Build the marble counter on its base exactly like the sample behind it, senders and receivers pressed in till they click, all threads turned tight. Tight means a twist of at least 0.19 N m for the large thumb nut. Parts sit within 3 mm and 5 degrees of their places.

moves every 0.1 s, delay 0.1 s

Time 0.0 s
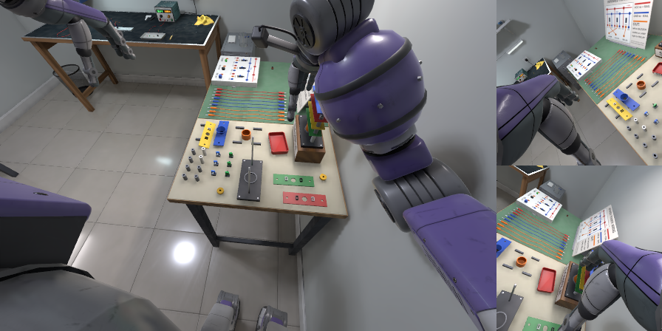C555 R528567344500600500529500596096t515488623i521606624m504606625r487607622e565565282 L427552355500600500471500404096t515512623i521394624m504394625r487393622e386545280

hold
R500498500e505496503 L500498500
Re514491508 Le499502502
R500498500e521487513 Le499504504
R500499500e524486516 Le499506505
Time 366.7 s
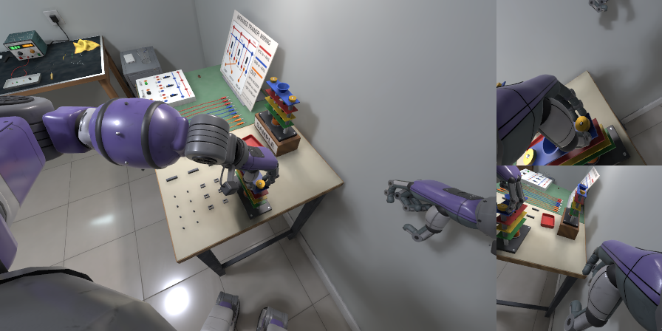C555 R580599286483598498485500599030t516516607i516578608m506544574r490540566e622526199 L508607312500600499420499440026t515474624i524433625m506433625r490459561e415557305

L501499500501457500500m500499500
L500500500501480500500
L499501500501495501500r500500501
hold
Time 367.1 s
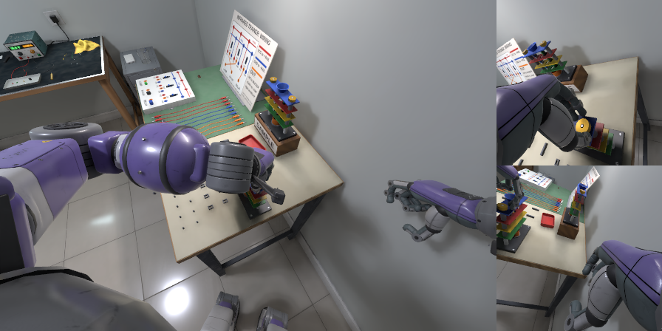C555 R580599286483598498485500599030t516516607i516578608m506544574r490540566e621526199 L508607313501600500458500409027t515474624i524433625m506432625r490460565e423565305

hold
L501502499499502501500m500501500
L501502499499506501500t500496500i500504500m500505500
L501502499500513501500
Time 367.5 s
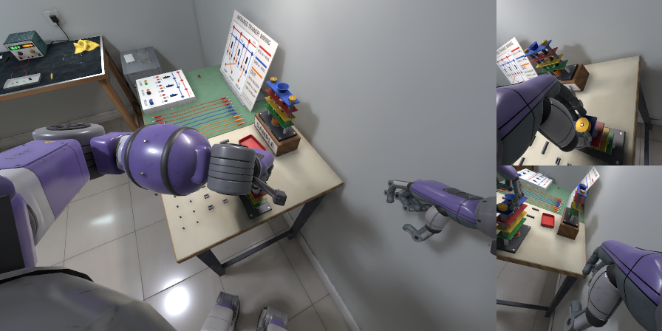C555 R580599286483598498485500599030t516516607i516578608m506544574r490540566e621526199 L508607312500600500457500410026t515474624i524433625m506432625r490460566e423565305

L500501499500521500500t500496500i500504500m500505500
L500500500499534500500t500502500i500505500m500505500e474475499
L499500500499545500500m500500499
L499500499499551500500t499500500i500501500m500501499
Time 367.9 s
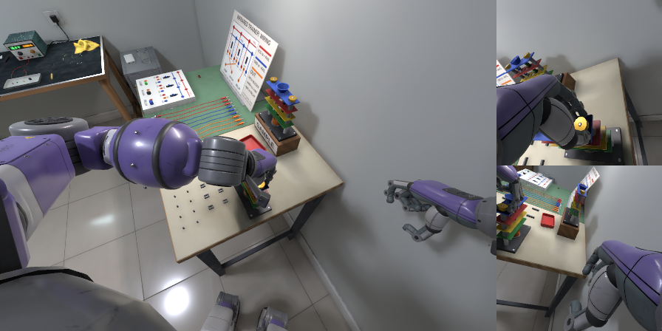C555 R580599286483598498485500599030t516516607i516578608m506544574r490540566e621526199 L509608312498600500426499433020t515473624i524438626m506438626r490460566e414556305

L500500498499553499500t500493499i499502499m500503499e489461509
L500499499499550499500t501487497i499505498m500506498r500500497e502453517
L499499501499544499500t501485496i499507497m500508497e511460518
L500499501499541500500t501487496i499507498r500500497
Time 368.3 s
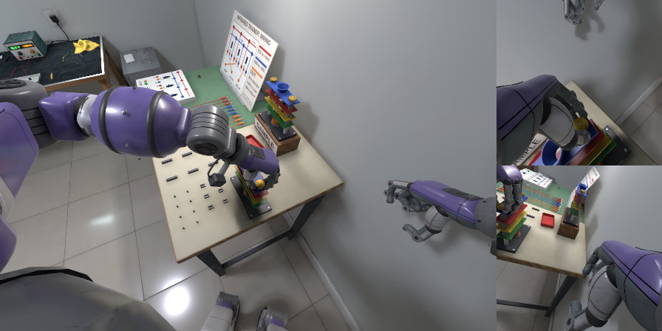C555 R580599286483598498485500599030t516516607i516578608m506544574r490540566e621526199 L509608312498600500400498491018t515471624i524438625m506438625r490460565e412544309

L500499501499542500500r500500497
L500499500499545500500t499488497e525500512
L501499500498549500500r500500497
L501499500498554500500r500500497
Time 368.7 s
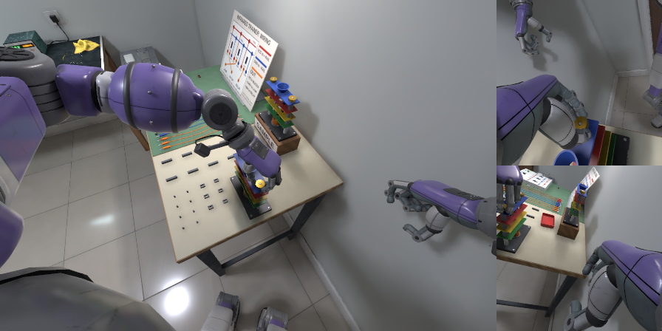C555 R580599286483598498485500599030t516516607i516578608m506544574r490540566e621525199 L508608312499600501413499549016t517469624i524438625m506438625r490460561e420539314

L501499500499557500500e547505515
L500499500500558500500t498488496r500499498
L500499500500558500500e552498511
L501499500499559500500
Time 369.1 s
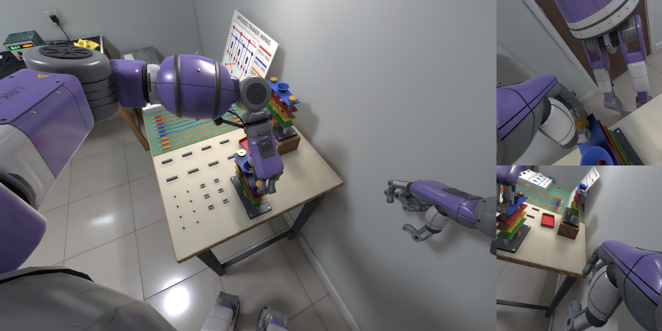C555 R580599286483598498485500599030t516516607i516578608m506544574r490540566e621526199 L508608312500600500482500598016t517469624i524438625m506438625r490459558e443541320

L501499500500558501500r500499499e549495504
L500499499500557501500
L500498499501544501500
L501499500500521501500t497488496r499499499
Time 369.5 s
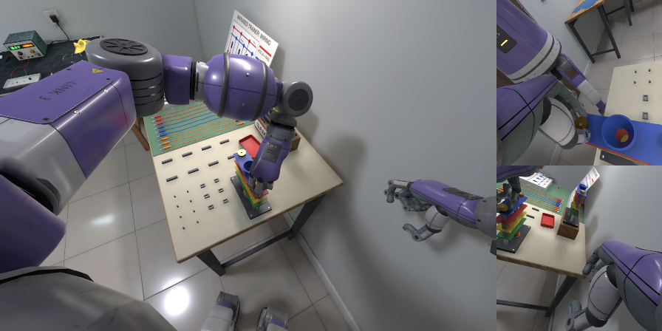C555 R580599286483598498485500599030t516516607i516578608m506544574r490540566e621526199 L509608312500600499559501581016t517470624i524438625m506439625r490458557e459540321

hold
hold
L500498499501499500500t498489497
L500498499502491500500t499495499i499503499m500503499
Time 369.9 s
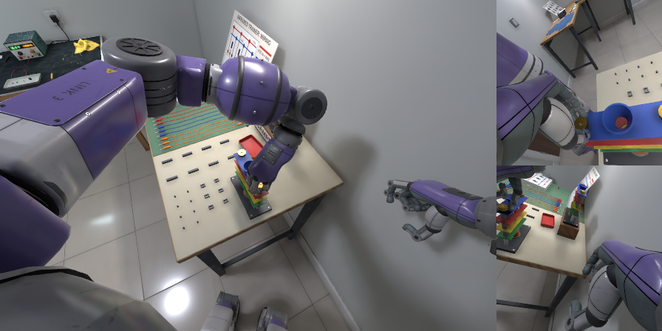C555 R580599286483598498485500599030t516516607i516578608m506544574r490540566e622526199 L509608312499600499567501575016t516470624i524438625m506438625r489457556e460540321

L500497500502480500500t501500500i500499500m500499500e487497501
L500497500501466499500t500501500
L500498500501455499500t501501500i500499500m500499500
L499501500500447499500t501502500i500498500m500498500e458503497
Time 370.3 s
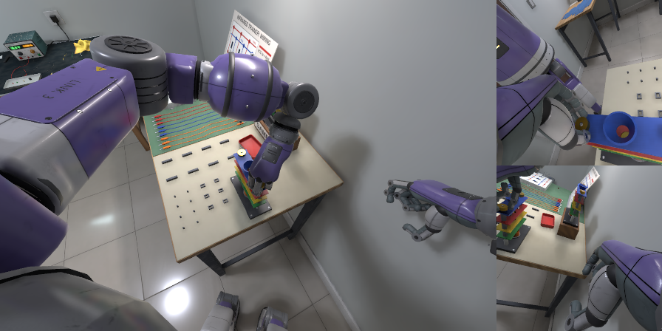C555 R580599286483598498485500599030t516516607i516578608m506544574r490540566e621526199 L509607312500600501536499593020t515472624i524436626m506437626r489457556e451540321

L499501500500444499500t501502500i500497500m500497500
L499500500500442499500
L499500500499443499500t499500500i500497500m500498500r500501502e449499488
L499501500500442499500t499500500r501501505
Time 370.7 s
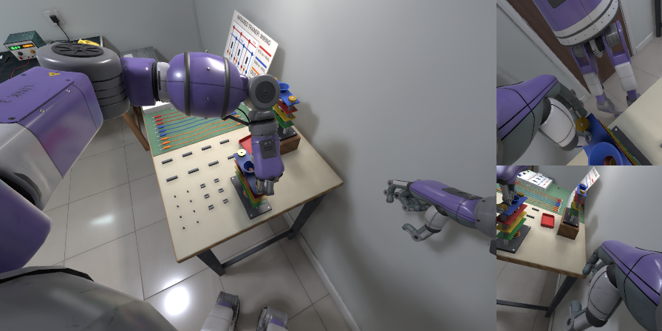C555 R580599286483598498485500599030t516516607i516578608m506544574r490540566e621526199 L509607312499600502459498591025t516474624i524434626m506434626r489457556e431540318

L499501500500444499500i499499500m500499500r501501505
L499500500500449499500r500501505e465490486
L500500500500455499500r500501505
L500500499500458499500r500501504e479501488
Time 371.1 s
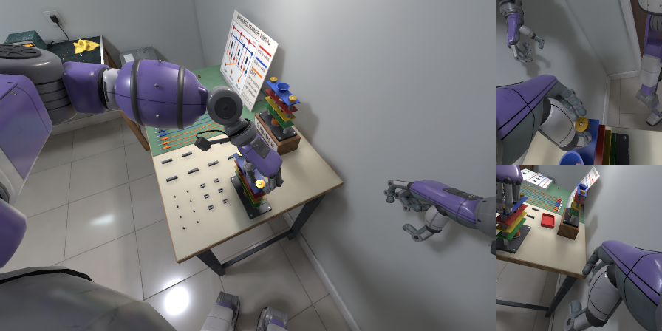C555 R580599286483598498485500599030t516516607i516578608m506544574r490540566e622526199 L508607312499600501407498538026t515474624i524432626m506433626r490459562e417536313

L500500498500458498500r500501503e480522484
L500500498501457499500e484538481
L500501500501454500500e493546482
L500499502501449499500
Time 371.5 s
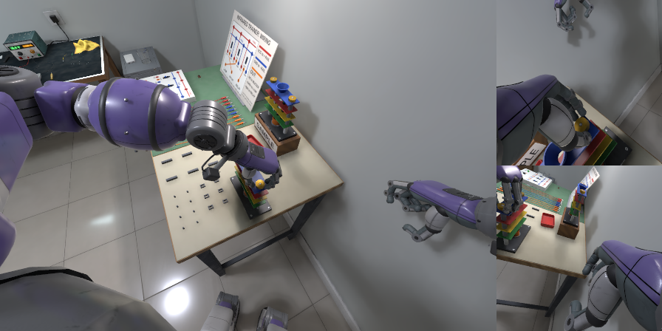C555 R580599286483598498485500599030t516516607i516578608m506544574r490540566e622526199 L509607312499600501402499478026t515474624i523432626m506433626r490460566e411549306

L500500501501443499500
L501500501501441499500
L501500500501453499500
L500500500501476500500
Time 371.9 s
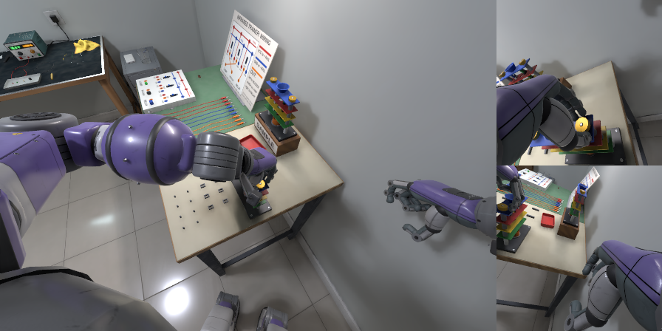C555 R580599286483598498485500599030t516516607i516578608m506544574r490540566e621526199 L509607312501600500445501416026t515474624i523432626m506433626r490460566e421564305

hold
hold
L499501500500500501500
L500501500500501501500t500496500i500506500m500506500
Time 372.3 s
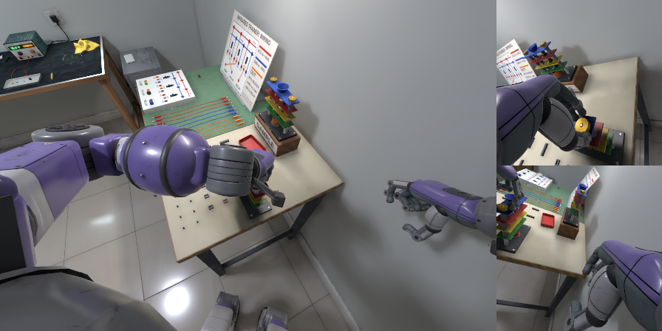C555 R580599286483598498485500599030t516516607i516578608m506544574r490540566e622526199 L509607312501600501456501410026t515474624i523432626m506433626r490460566e423566305

L500502500499503502500
L499502500499508501500t500499500i500506499m500506499
L499501501499516501500t500501500i500506500m500503500
L499501500499528500500t500496499i500502499m500502499e478480499
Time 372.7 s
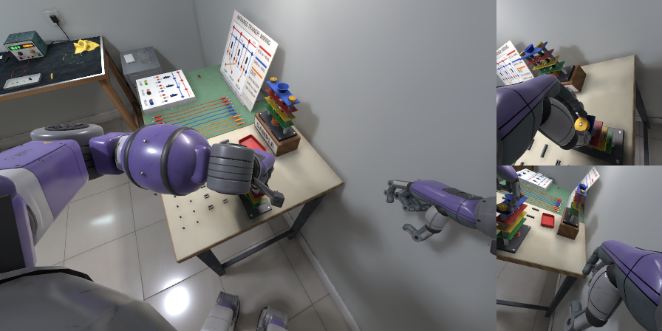C555 R580599286483598498485500599030t516516607i516578608m506544574r490540566e621526199 L508607312499600500452500412020t515472624i524437626m506438626r490460566e422565305

L500501499499541500500t500490498i499504499m500503499r500500498
L499501498499549500500t501485496i499507497m500506497r500500497
L499500498499553500500i499508497e483464505
L500500498499553500500i499509497r500500497e496456513
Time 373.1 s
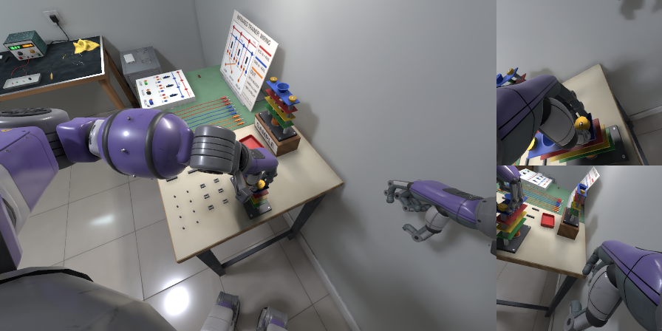C555 R580599286483598498485500599030t516516607i516578608m506544574r490540566e621526199 L508608312498600500410498456016t515469624i524437626m506439625r490460564e412551306

L500500499498548499500m499507497r500500497e507455518
L499500500498543499500
L499500500499542500500r500499497
L499499500499545500500
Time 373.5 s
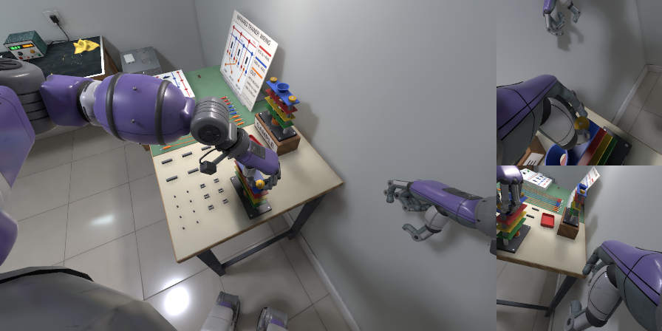C555 R580599286483598498485500599030t516516607i516578608m506544574r490540566e621526199 L508608312499600500402499521016t515469624i524437625m506439625r490460560e416539312

L499499500499548500500
L499500500499553500500r500499498e537506515
L499500499499556500500
L499499499499558500500
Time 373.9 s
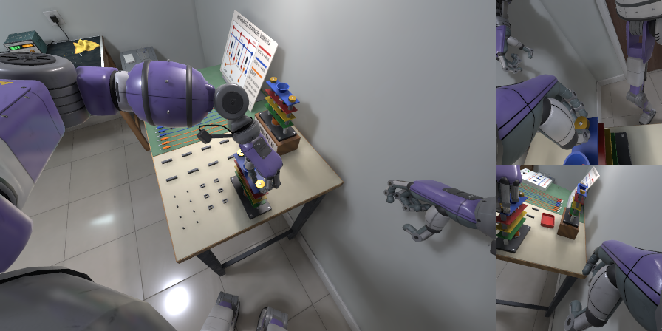C555 R580599286483598498485500599030t516516607i516578608m506544574r490540566e621526199 L508608312499600500431499572016t515469624i525437625m505439625r490459558e425541316

L499499500500556500500r500499499e550499512
L499499500500558501500
L499499500500558501500e551490507
L499500500500557501500
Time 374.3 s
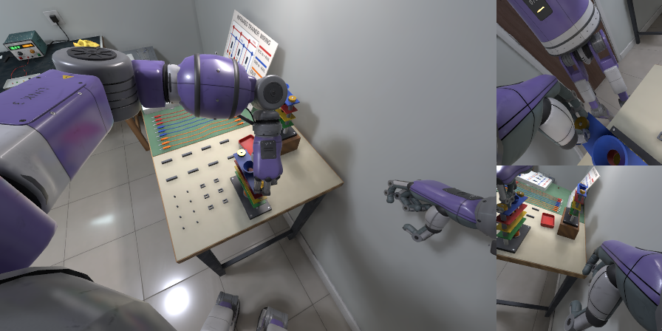C555 R580599286483598498485500599030t516516607i516578608m506544574r490540566e621526199 L508608312499600500516500599016t515469624i524438625m505439625r490457556e451541321

L499499500500550501500e535490501
L499499500500530501500
L499499500500510500500
L499499500500501500500
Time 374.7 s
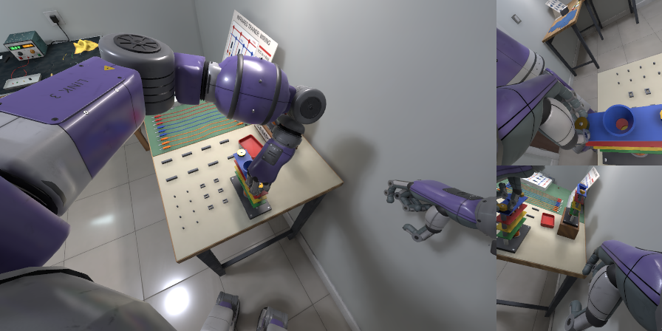C555 R580599286483598498485500599030t516516607i516578608m506544574r490540566e621526199 L508608312499600500566501575016t515470624i524439625m505440625r490457556e460539321

hold
L499499501500496500500t501492498i499505499m501503499
L499499501500488499500t500498500i500501500m500501500
L499499501500476499500t500501500i500499500m500499500
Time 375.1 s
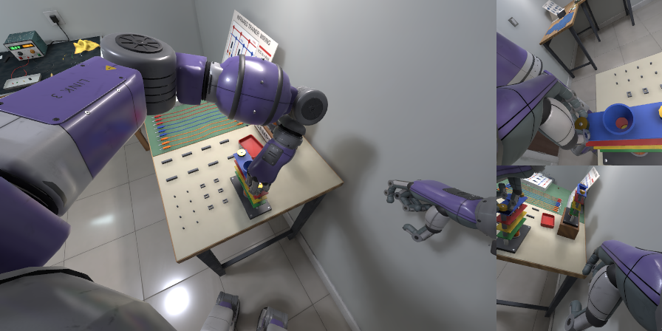C555 R580599286483598498485500599030t516516607i516578608m506544574r490540566e621526199 L508608312499600500565501576016t515470624i525438626m506439625r490457556e459539321

L499499501501462499500t500501500i500499500e473502500
L499499501501451499500t501502499i500498499m500499499
L500499500500445499500t501502500i500497500m500499499e456502496
L500500500499442499500i500497500m500499499
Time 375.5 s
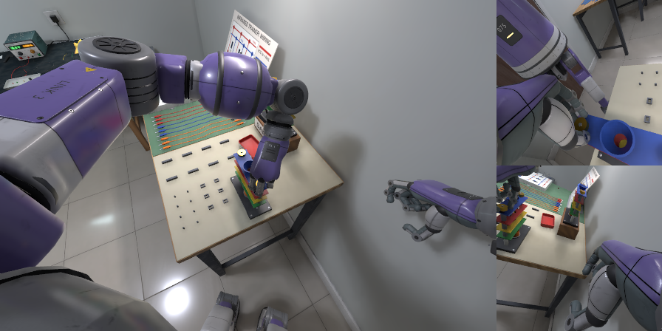C555 R580599286483598498485500599030t516516607i516578608m506544574r490540566e621526199 L508608312500600501516499599021t515472624i525437625m505435626r490457556e446540321

L501500501500441499500t500501500
L500500500500440499500e448498487
L500499500500441499500t500499500
L500499500499441499500
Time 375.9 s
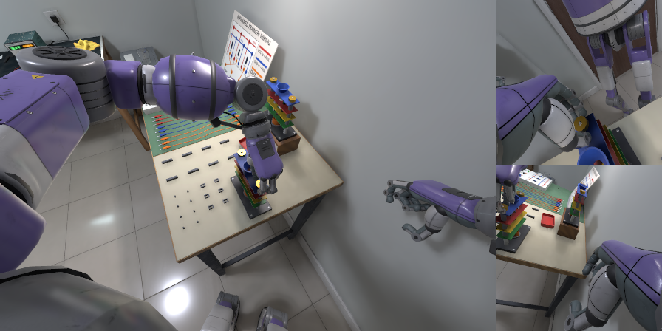C555 R580599286483598498485500599030t516516607i516578608m506544574r490540566e621526199 L508608313499600501439498579025t515474624i525434625m505434625r490457556e426539316

L500499500499448498500e466489487
L501499500500455498500m499501500
L501499499500459498500e480502489
L501498498500460499500m500502500e481523484
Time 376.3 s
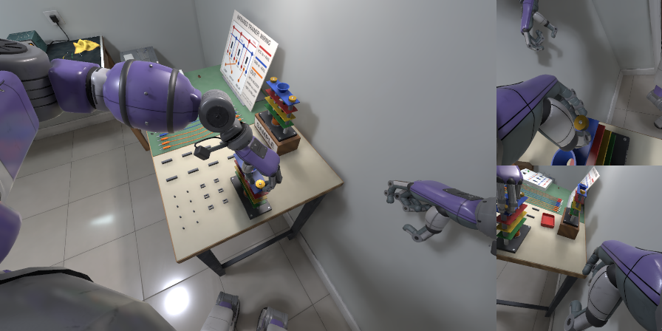C555 R580599286483598498486500599030t516516607i516578608m506544574r490540566e621525199 L508608312498600501402498521024t515473624i525434625m505435625r490457556e415536312

L501499499500459499500t500501500i500499500m501499500r500501503e485538481
L500500500500454499500i499499500m501498500r500501505e492545481
L500500501500449499500r500501505
L500500501501443499500r500501505
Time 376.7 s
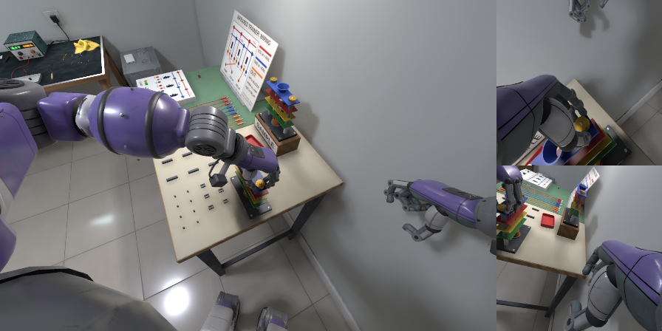C555 R580599286483598498485500599030t516516607i516578608m506544574r490540566e622526199 L508608312499600499408499461025t515474624i524433625m506434625r490458560e412552306

L501498501502441499500m501499500r500501504
L501499500501454500500r500501503
L501499500501476500500r500501502
L500500500
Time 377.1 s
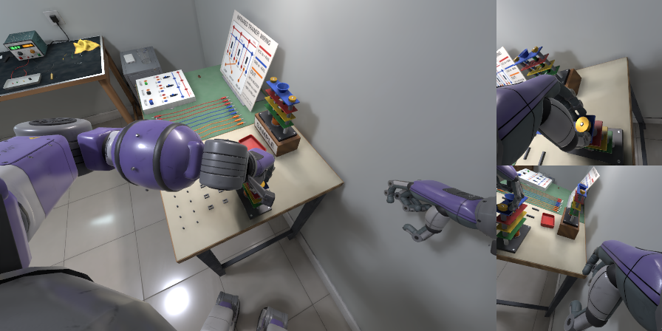C555 R580599286483598498485500599030t516516607i516578608m506544574r490540566e621526199 L508607312501600500451500413026t515474624i524433625m506433625r490459565e421563305

Lr500500501
hold
hold
L501501500499502501500t500498500i500503500m500502500
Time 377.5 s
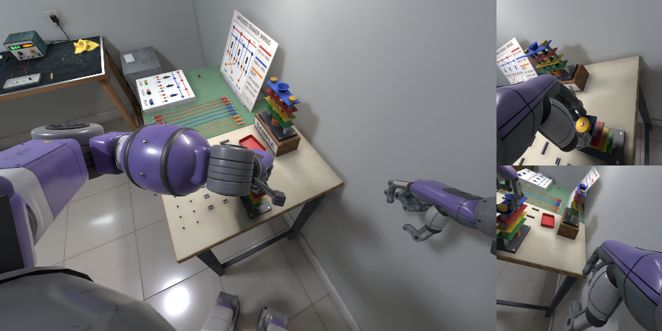C555 R580599286483598498485500599030t516516607i516578608m506544574r490540566e621526199 L508607312500600501457501410026t515474624i524433625m507433625r490460566e423565306

L501502500499505501500t500496500i500505500m500504500
L500501500499513500500i500505500m500504500
L500501499500522500500t500501500i500505500m500505500e482484499
L500500500500534500500m500505500
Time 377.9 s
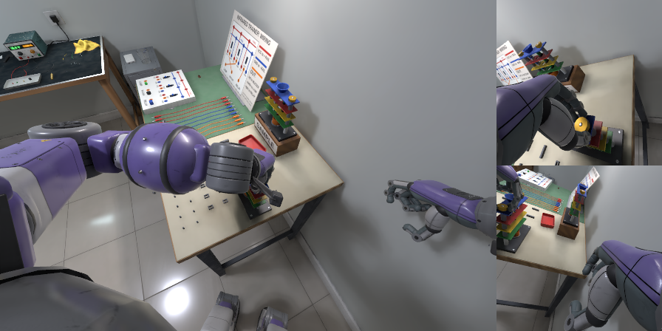C555 R580599286483598498485500599030t516516607i516578608m506544574r490540566e621526199 L508608312499600499450499414021t515472624i524437626m507436625r490460566e421564305

L500500500499545500500t501500500i500502499m499500500
L499500499498551500500t501493499i499503499m500501499r500500499
L499500498499554499500t501488497i499506498m500503498r500500497e489460509
L500500499499550499500t501486496i499508497m500506497e502453517
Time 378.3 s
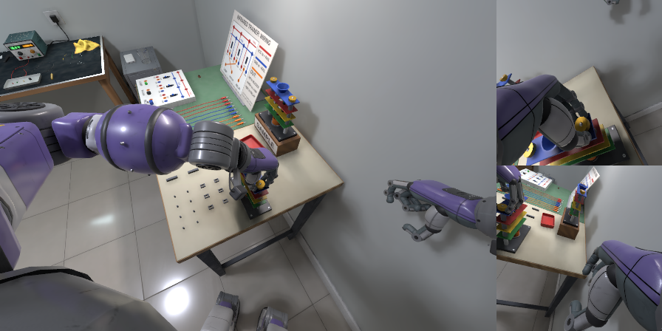C555 R580599286483598498485500599030t516516607i516578608m506544574r490540566e622526199 L509608312498600500406498465018t516471624i524438626m506437625r490460565e412548307

L499500501499544499500m500507497r500500497e511460518
L499499501499541500500t500488497r500500497
L500499501499542500500
L500499500499545499500i498508498r500500497e525500512
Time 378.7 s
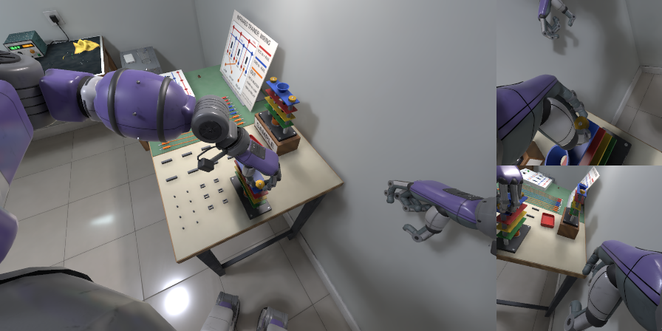C555 R580599286483598498485500599030t516516607i516578608m506544574r490540566e621525199 L508608312498600500404498527017t516470624i524439625m507438625r490460561e417538313

L500499500499549499500r500499497
L500499500499554500500
L501499500499558500500e548506515
L500499500499557500500m499508497r500499498
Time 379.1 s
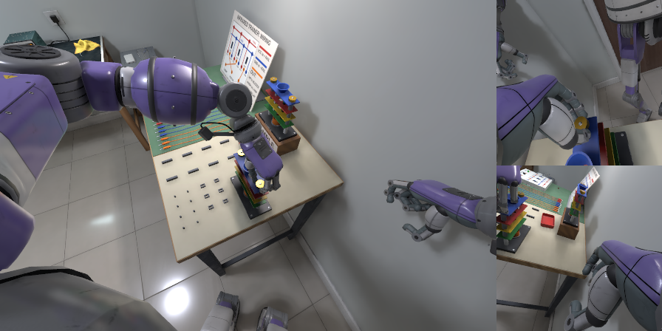C555 R580599286483598498485500599030t516516607i516578608m506544574r490540566e621526199 L508608312500600500446500584017t516470624i524438625m507437625r490459558e433540318

L500499500500557500500
L500499500500557501500e551497508
L501499500500557501500
L501499500500559501500e545493502
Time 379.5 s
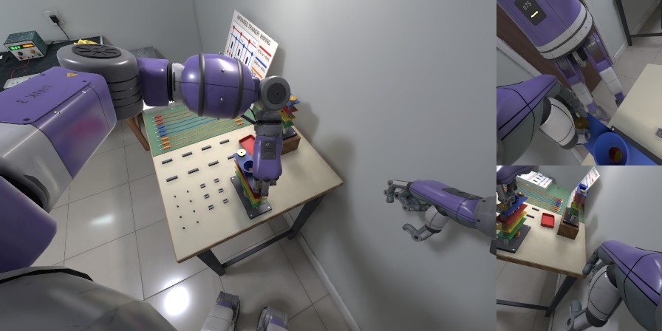C555 R580599286483598498485500599030t516516607i516578608m506544574r490540566e621526199 L508608312500600499522500597016t516470624i524439625m506438625r490458556e452540321

L500499500500544501500
L500499500500521501500
hold
Lt498492498i499506498m500504498r500499499
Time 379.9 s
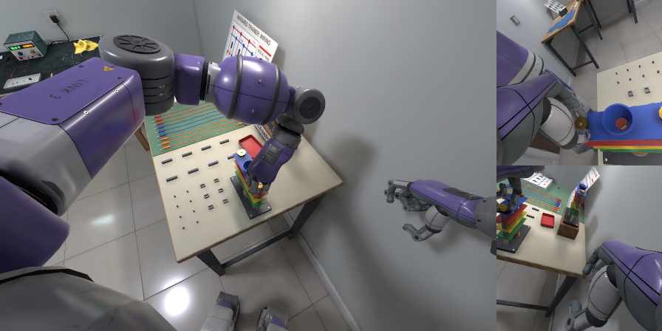C555 R580599286483598498485500599030t516516607i516578608m506544574r490540566e621526199 L508608312500600499566501575016t516470624i524439625m506438625r490458556e460539321

hold
hold
hold
L501498500
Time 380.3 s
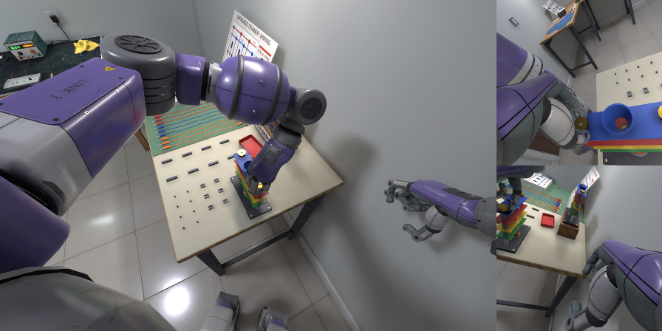C555 R580599286483598498485500599030t516516607i516578608m506544574r490540566e621526199 L508608312499600499566501575017t515470624i524439625m506438625r490457555e460539321

hold
hold
L501499499500499500500t500491497m500506498
L501499499501491500500t500496499i500503499m500503499
L500498499501480499500t500501500i500499500m500499500
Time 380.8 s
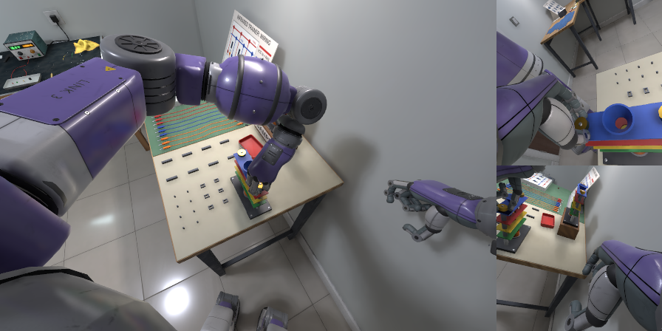C555 R580599286483598498485500599030t516516607i516578608m506544574r490540566e621526199 L509608312499600500565501576017t515470624i524439625m506437625r490457555e460539321

L500498500501466499500e476501501
L500499500500454499500t500502500i499498500m500498500
L500500500500448500500t500502500i500498500m500498500e459503497
L499500500500445500500t500503500i500498500m500497500
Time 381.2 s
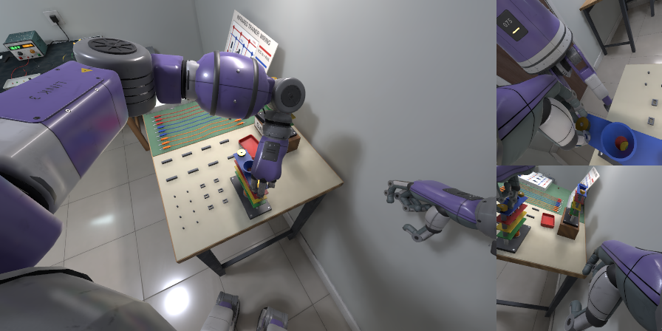C555 R580599286483598498485500599030t516516607i516578608m506544574r490540566e621525199 L509607312500600501518499598022t515472624i524436626m506436625r490457555e451540321

L499500500500443499500e450500491
L499501500499442499500t500501500i500497500r500501503
L499500500500443499500m500499500r500503506e452495485
L499501500500443499500r500503507
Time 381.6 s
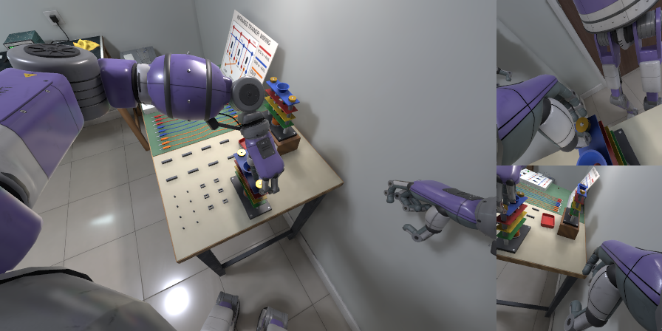C555 R580599286483598498485500599030t516516607i516578608m506544574r490540566e621525199 L509607312499600501433499575027t515474624i524433626m506433625r490458558e427539317

L500500500500449499500r500501506
L500501499500456499500r500500504e475489490
L500500499500460499500r500500503e480498490
L500500498500461499500e481517486
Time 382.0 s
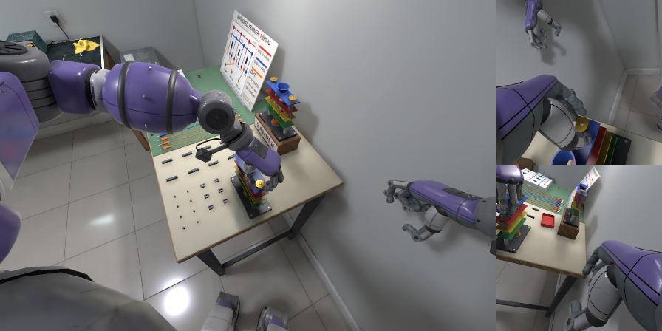C555 R580599286483598498485500599030t516516607i516578608m506544574r490540566e621526199 L509607312499600500402499518027t515475624i524432626m506432625r490460565e415536312

L500500499500459499500e484534482
L500500500500456500500e490544481
L499501500500450500500
L500501501501444500500
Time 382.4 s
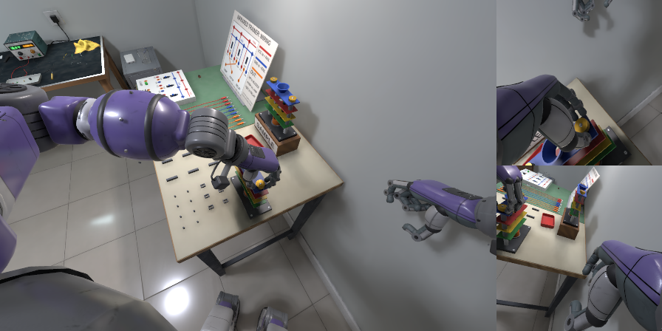C555 R580599286483598498485500599030t516516607i516578608m506544574r490540566e622526199 L508608312499600499410499456027t515475624i524432626m506432625r490460566e412552306

L501499501501442500500
L501499501501449500500
L500500500501471500500
hold
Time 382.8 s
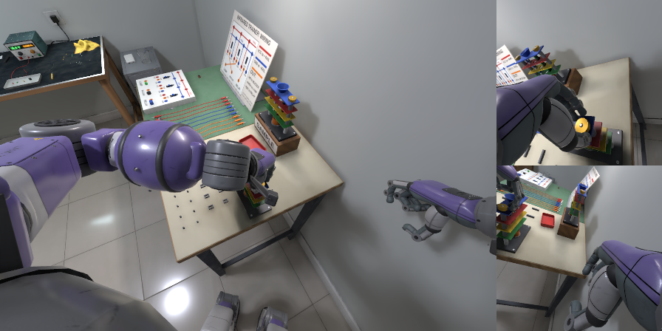C555 R580599286483598498485500599030t516516607i516578608m506544574r490540566e621526199 L509607312501600500453500412027t515475624i524432626m506432625r490460566e421563305

hold
L500501499500500501500
hold
L500500500
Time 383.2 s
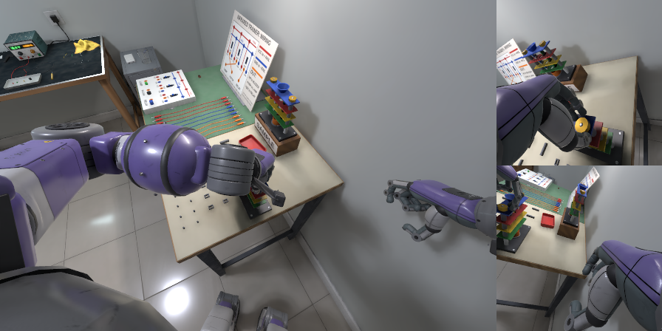C555 R580599286483598498485500599030t516516607i516578608m506544574r490540566e621526199 L509607312500600500456500410027t515475624i524432626m506432625r490460566e423565306

hold
hold
L499501500
L499501501
hold
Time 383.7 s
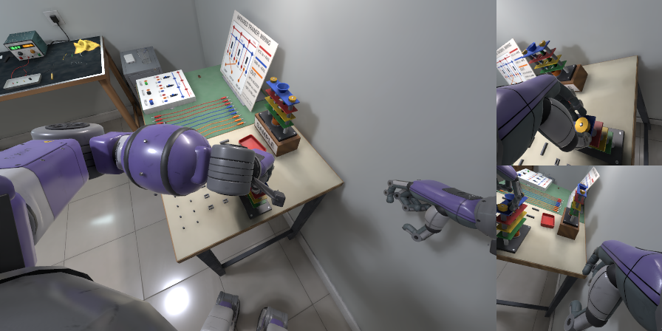C555 R580599286483598498485500599030t516516607i516578608m506544574r490540566e621526199 L508608312500600500456500410027t515475624i524432626m506432625r490460566e423565306

hold
hold
L500500499500502500500t500496500i500506500m500504500
L501501499500505500500t500495500m500505500
L501501500500513500500i500506500m500505500
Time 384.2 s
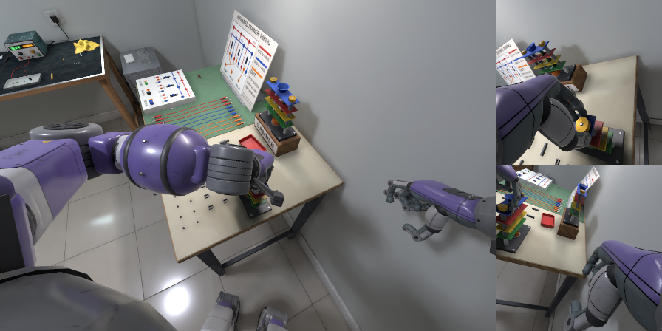C555 R580599286483598498485500599030t516516607i516578608m506544574r490540566e621526199 L508608312500600500454500411023t515473624i524435626m506434625r490460566e423565305

L500500500500521500500t500499500i500507500m500505500
L499500500500534500500t500501500i499506500m501500500e475476499
L499501500499545500500t500496499i499503499m500502499
L499501499499551500500t500490498i498504498m500504498r500499498
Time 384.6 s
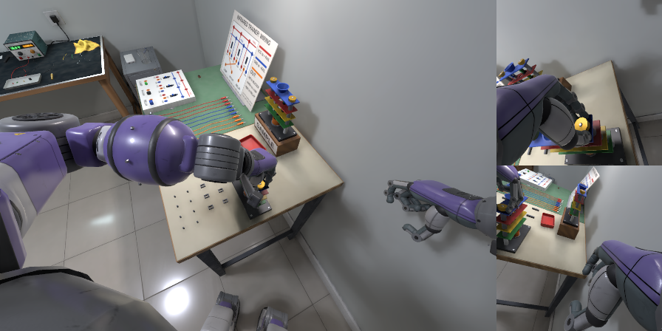C555 R580599286483598498485500599030t516516607i516578608m506544574r490540566e621526199 L509608312499600500419500441019t515472624i524440627m506437626r490460566e414556305

L499501499499553500500t501484496i499506497m499506497r500500497e491459509
L499500500499550499500t500486496i499508497m500507497r500500497e503452517
L499500501499544499500r500500497e512459518
L499500502500541500500r500500497
